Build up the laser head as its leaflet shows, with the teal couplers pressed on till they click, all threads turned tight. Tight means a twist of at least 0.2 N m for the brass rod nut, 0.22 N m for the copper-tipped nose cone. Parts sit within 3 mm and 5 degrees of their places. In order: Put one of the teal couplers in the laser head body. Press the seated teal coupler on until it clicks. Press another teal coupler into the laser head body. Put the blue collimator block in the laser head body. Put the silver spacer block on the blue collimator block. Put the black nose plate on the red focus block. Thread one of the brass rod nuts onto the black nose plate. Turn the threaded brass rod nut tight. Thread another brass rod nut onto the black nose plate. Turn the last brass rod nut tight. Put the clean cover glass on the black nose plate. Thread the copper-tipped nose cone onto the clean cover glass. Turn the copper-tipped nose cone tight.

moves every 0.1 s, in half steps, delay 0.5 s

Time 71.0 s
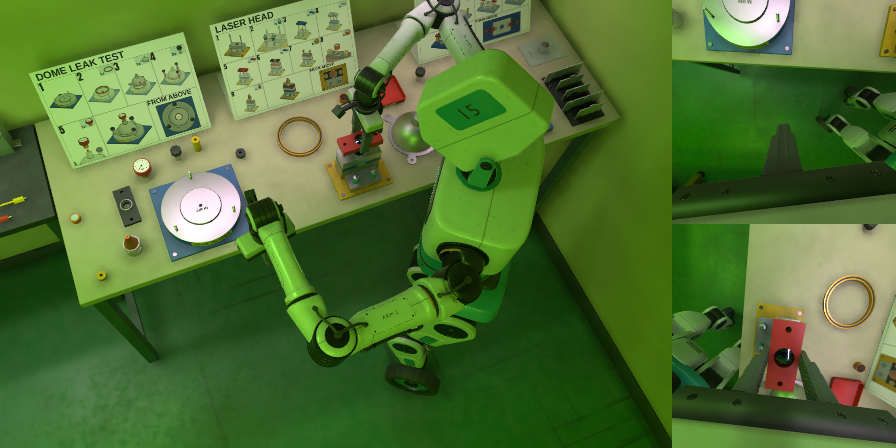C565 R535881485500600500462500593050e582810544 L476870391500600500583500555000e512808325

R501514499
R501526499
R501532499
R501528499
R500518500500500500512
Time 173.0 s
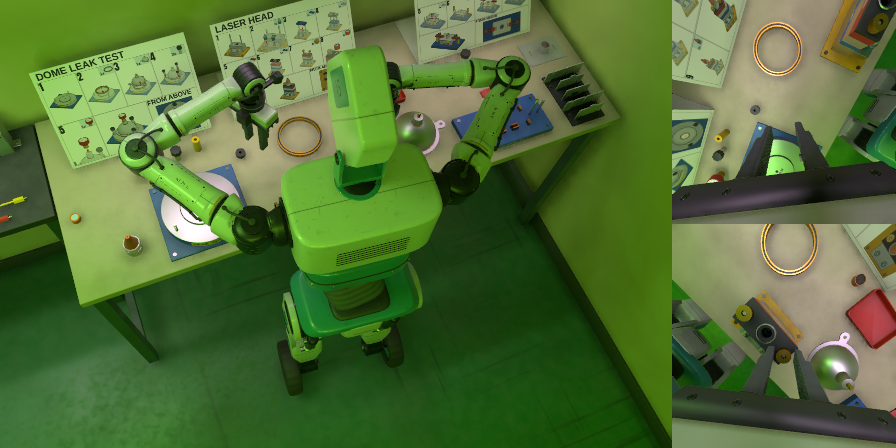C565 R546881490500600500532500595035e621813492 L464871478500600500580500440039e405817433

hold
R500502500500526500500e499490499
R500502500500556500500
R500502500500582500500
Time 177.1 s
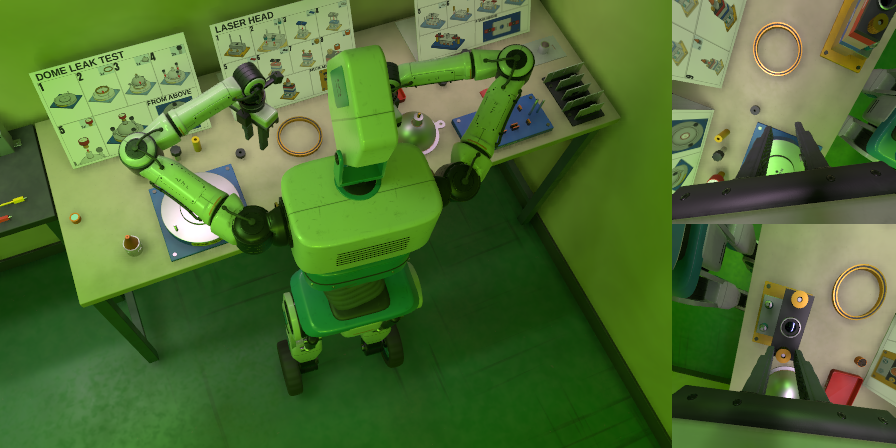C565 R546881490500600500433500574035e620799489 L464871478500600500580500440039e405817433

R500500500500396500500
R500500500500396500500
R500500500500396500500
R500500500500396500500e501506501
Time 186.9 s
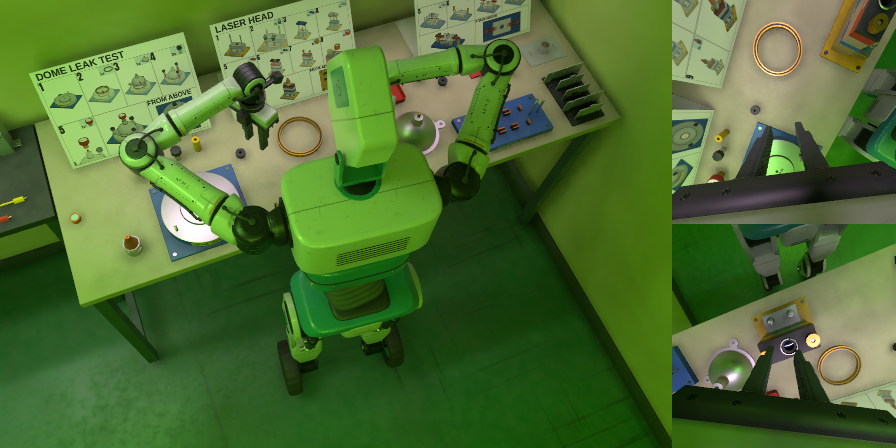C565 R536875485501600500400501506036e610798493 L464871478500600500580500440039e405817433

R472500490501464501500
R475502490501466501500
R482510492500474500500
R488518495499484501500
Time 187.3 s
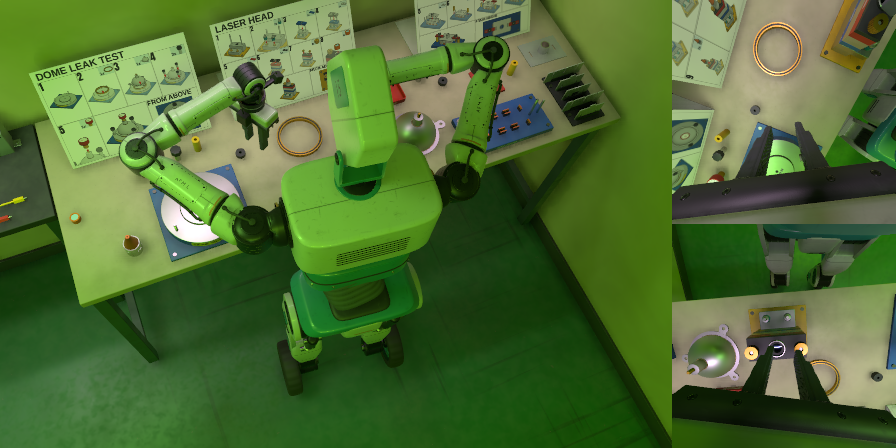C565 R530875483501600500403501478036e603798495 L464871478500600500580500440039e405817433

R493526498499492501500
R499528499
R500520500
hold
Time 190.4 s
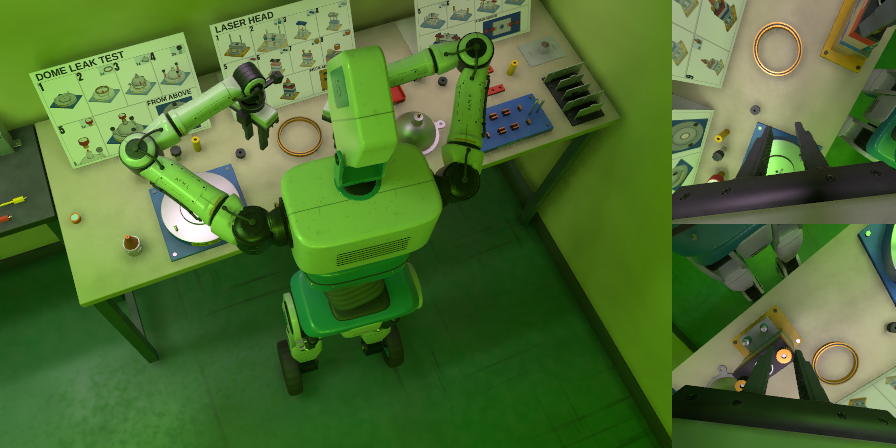C565 R524881481500600500408500540035e596797496 L464871478500600500580500440039e405817433

R592466528 L398512470
R593472530 L397514468
R594472531500500497500 L397514468
R596470533 L397514468
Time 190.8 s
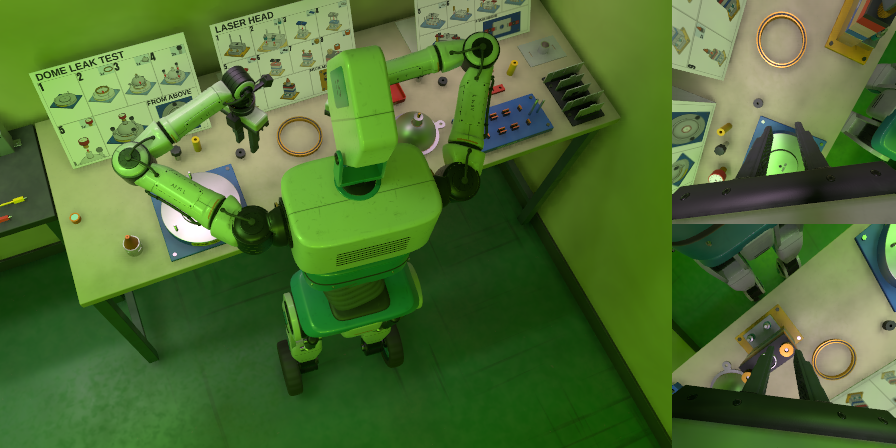C565 R529873482500600500408500540035e606794493 L453873474500600500580500440039e398819421

R596470533 L396512470
R597472528 L397512468
R599472524 L397514468
R597474518 L397514468500502503500
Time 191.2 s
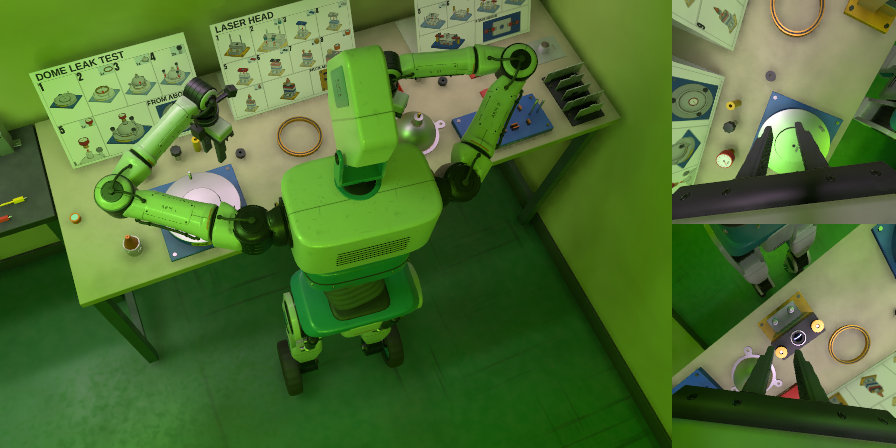C565 R549866488499600500408499540035e627798484 L431876468501600500580499439039e393822402

R587476514 L397514468
R567480510 L396512470
R545486505 L396514470
R522494504 L396514470
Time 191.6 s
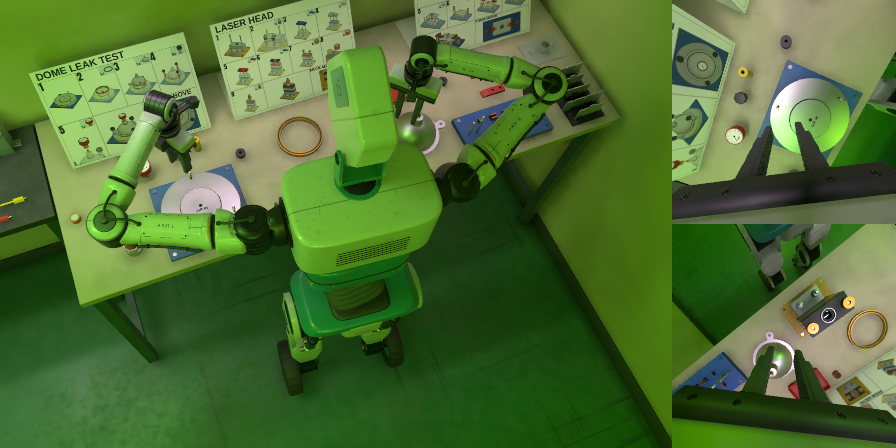C565 R570859494499600500408499540035e643805472 L408878461501600500580499440039e392823387

R507498502 L397514468
L398512470
L398514470
L398518470
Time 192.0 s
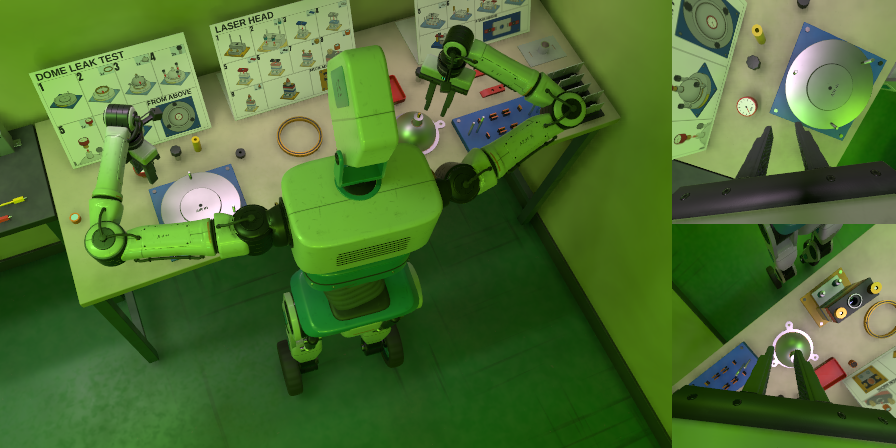C565 R587855497499600500408499540035e651810464 L385881454501600500579499439039e393823379

L400524471
L408540475
Re500502500 L422562478e497506535
Re502494496 L446580487
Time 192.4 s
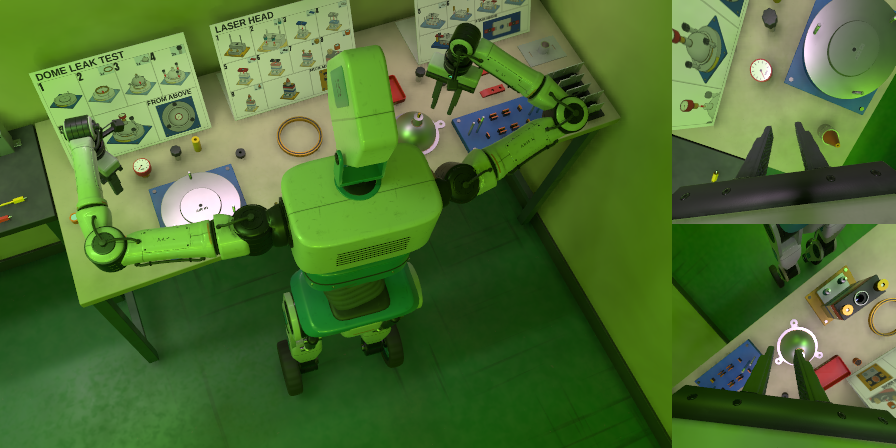C565 R588854497500600500408500540035e651810463 L363884447501600500579499439039e393824379

L468586494
R500500500 L486574496
L496550501
L500524503
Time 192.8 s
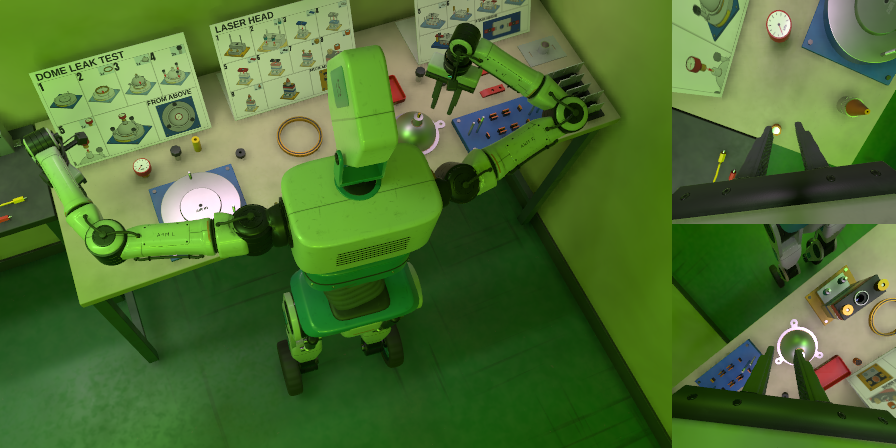C565 R588854497500600500408500540035e651810463 L342892440501600500579499439039e392825386

hold
hold
hold
L500510500501502499500
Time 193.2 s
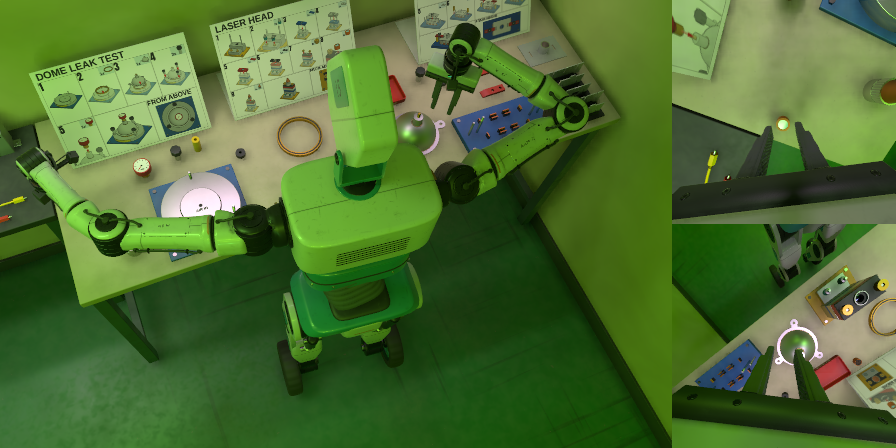C565 R588854497500600500408500540035e651809463 L336908438500600500579500439039e392828390

L500520500
L500522500
L499518501
L500510500
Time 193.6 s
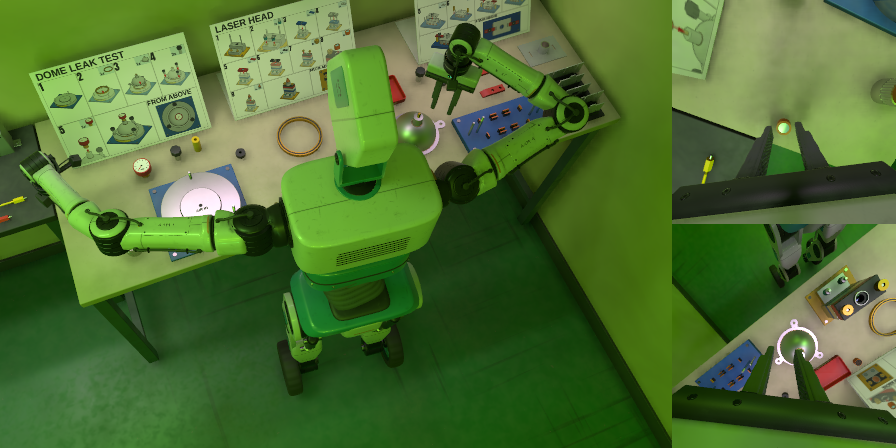C565 R588854497500600500408500540035e651810463 L336910438500600500579500439039e392829390

hold
hold
L500500500500500500482
hold
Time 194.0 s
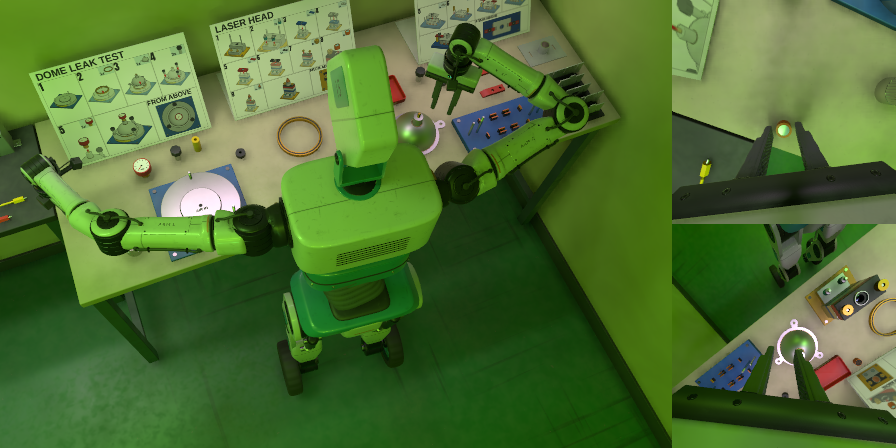C565 R588854497500600500408500540035e651810463 L336914438500600500579500438039e392830391

hold
hold
hold
hold
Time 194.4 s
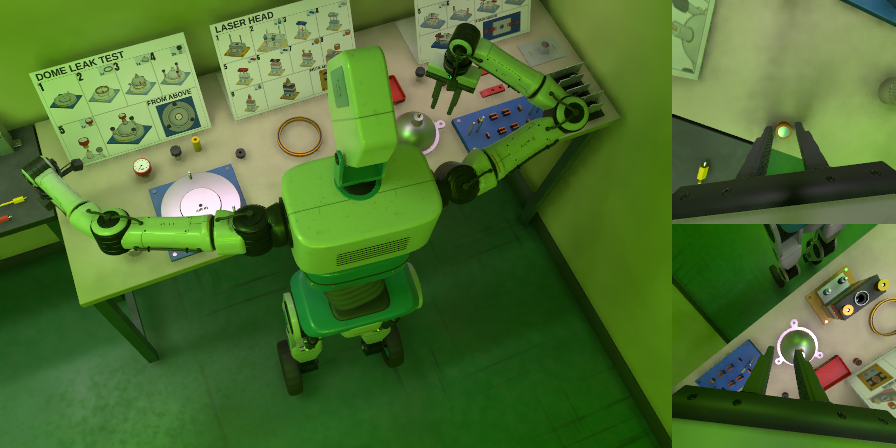C565 R588854497500600500408500540035e651810463 L336915438500600500579500438039e392830391

L500500500500500500493
L500500500500500500504
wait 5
L500478500
L500454500
L504426502
L513406502
L532402506
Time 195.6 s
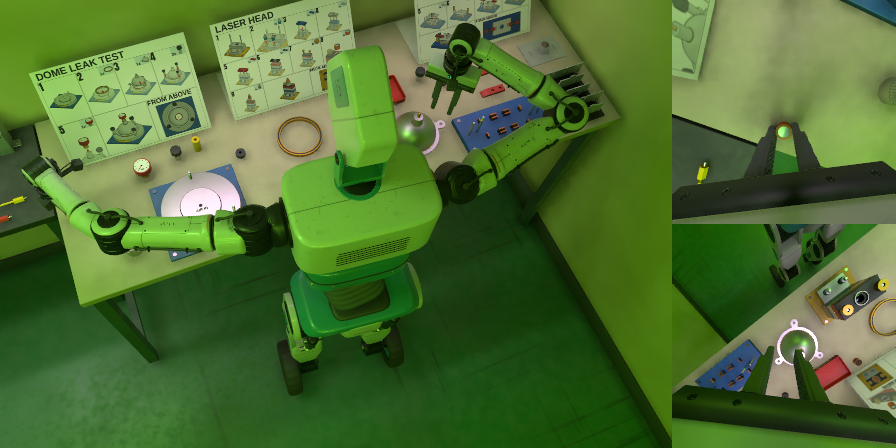C565 R588854497500600500408500540035e651810463 L336915438500600500578500438027e392830391

L556412512
L581436519
L598460523
L608480525
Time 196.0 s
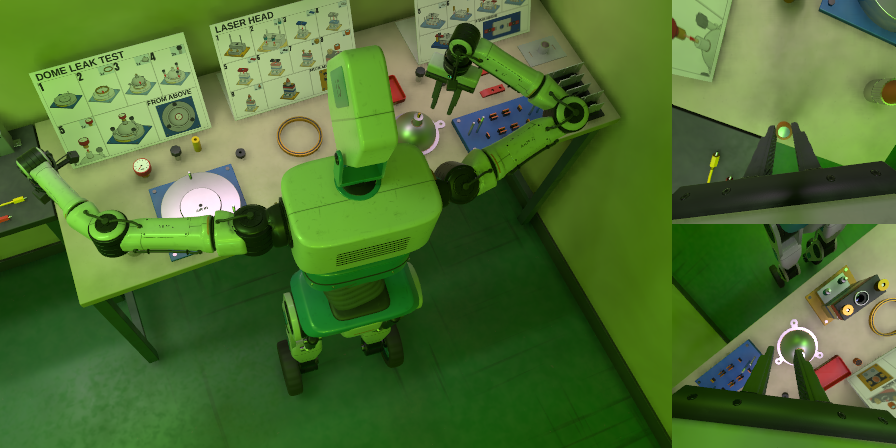C565 R588854497500600500408500540035e651810463 L337900439500600501578500438027e392826387

L610490525
L613494525
L613494525
L613494525
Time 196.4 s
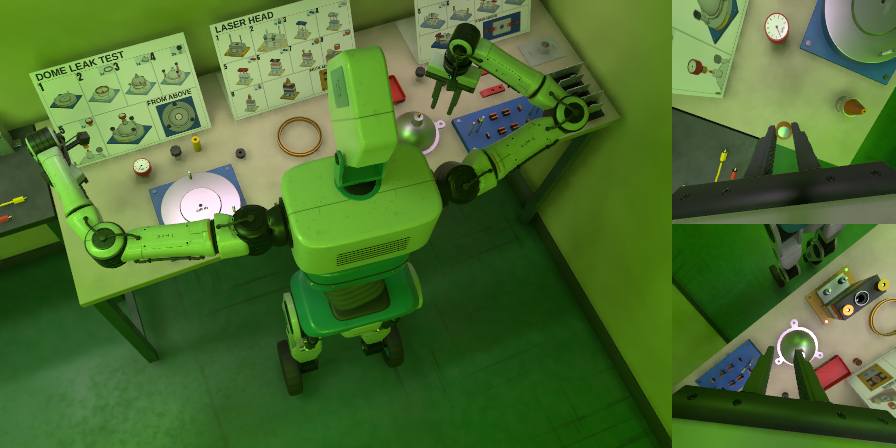C565 R588854497500600500408500540035e651809463 L353885443499600500578501438027e393824378

L613494525
L612496526
L612496526
Re500502500 L613494525e495496542
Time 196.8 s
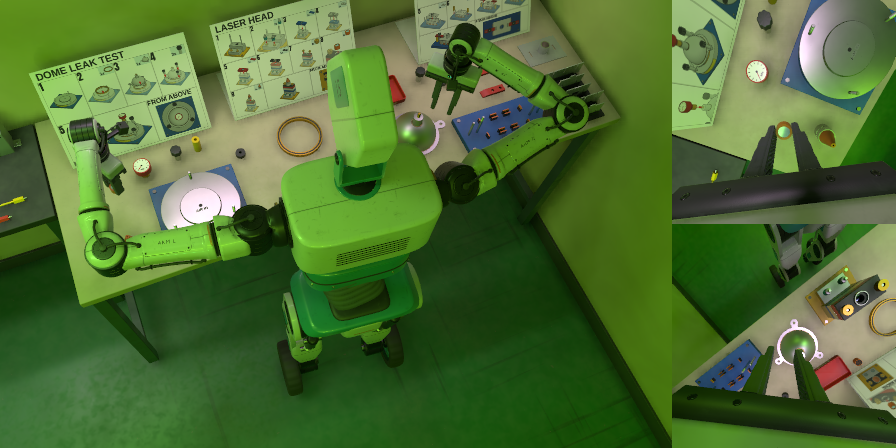C565 R588854497500600500408501540035e651809463 L377883448499600500579501438027e393823375

L613492525
L612492526
L610494525
L610494525
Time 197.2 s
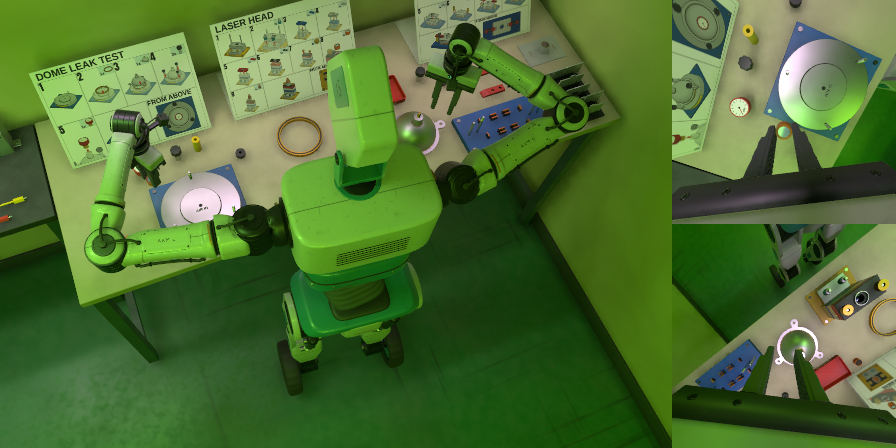C565 R588854497501600500408501540035e651809463 L401881454499600500579501438027e393824379

L610492525e510492587
L610492525e517488595
L609492526e523486595
L608494525e532490600
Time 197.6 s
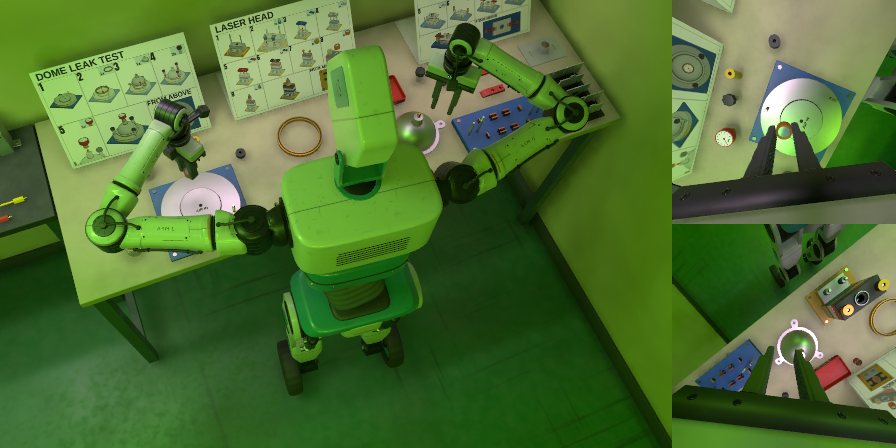C565 R588854497501600500408501540035e651810463 L425879459500600500579500438027e392823393

L608492525e541490600
L610492525
L610492525
L609492526
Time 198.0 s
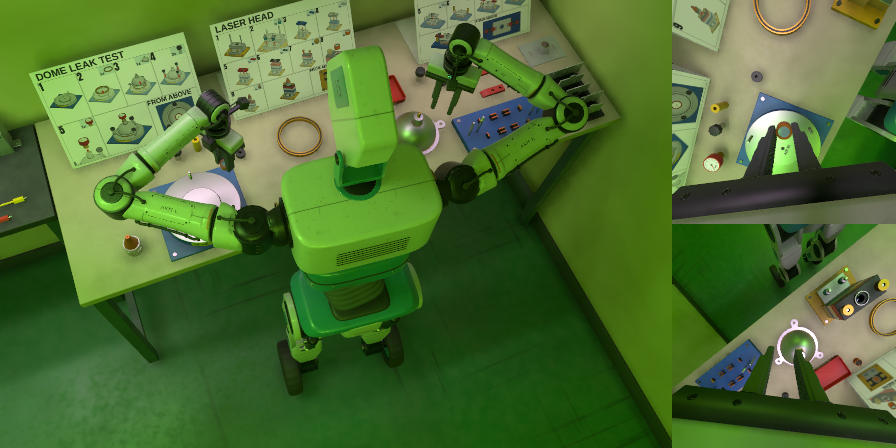C565 R588854497501600500408500540035e651810463 L449878465500600500579500438027e395821414

L608492525
L608492525
L609492526
L610492525
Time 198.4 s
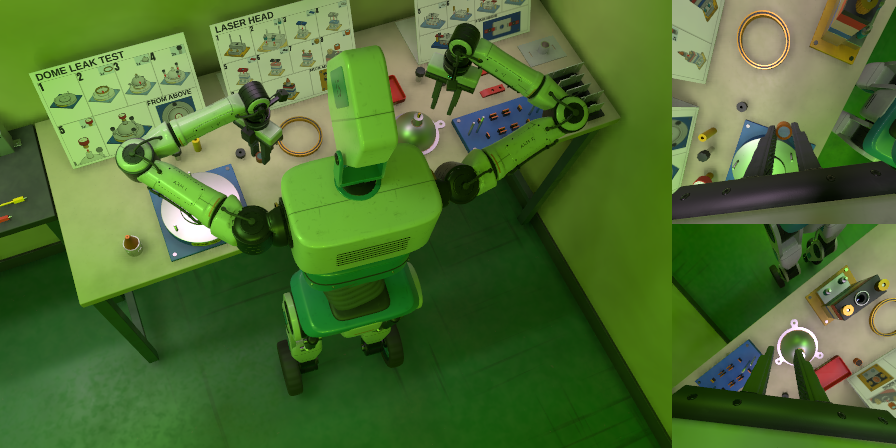C565 R588854497501600500408501540035e651810463 L473876470500600500579500438027e407818436

L609492523
L608492525
L609492526
L606492526
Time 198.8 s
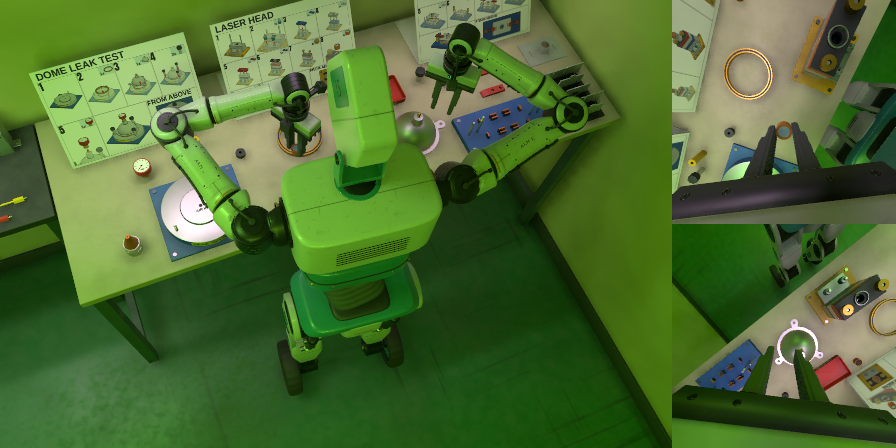C565 R588854497501600500408501540035e651810463 L497874476500600500579500438027e426816454

L596496524
L563510516
L528522507
L505516503
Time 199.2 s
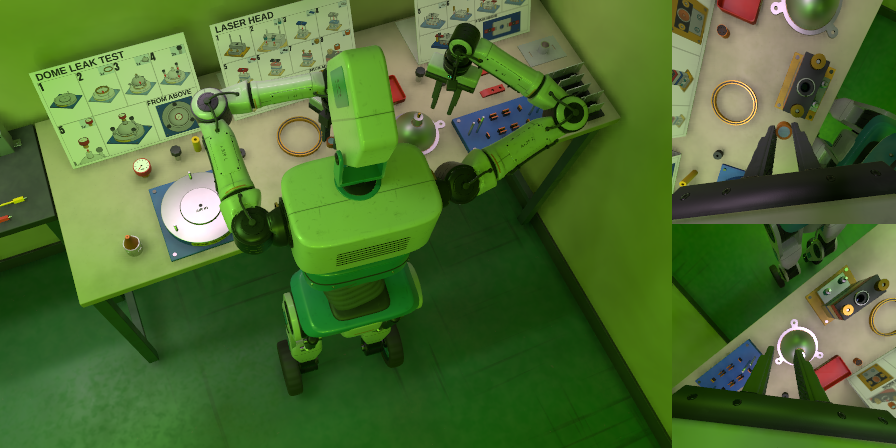C565 R588854497501600500408501540035e651810463 L521873481500600499579500438027e448813465

hold
hold
hold
L499512501
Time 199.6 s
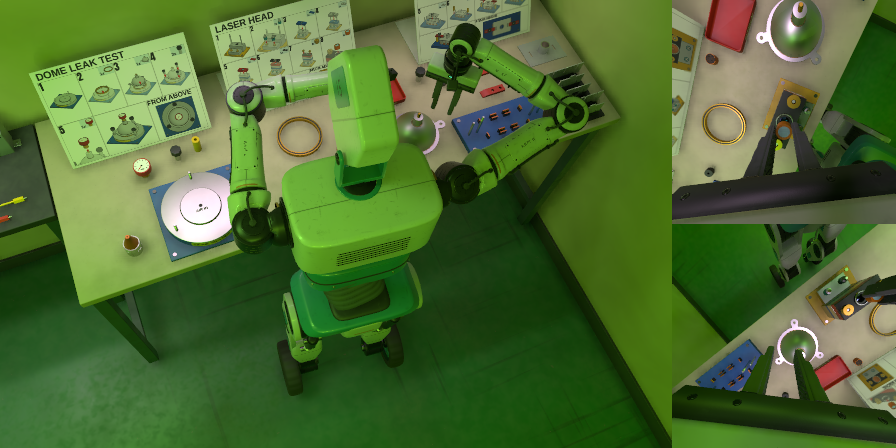C565 R589854497500600500408500540035e651810463 L535874485500600500579500438027e462813467

L499522501
L499522501
L500518500
L500516500
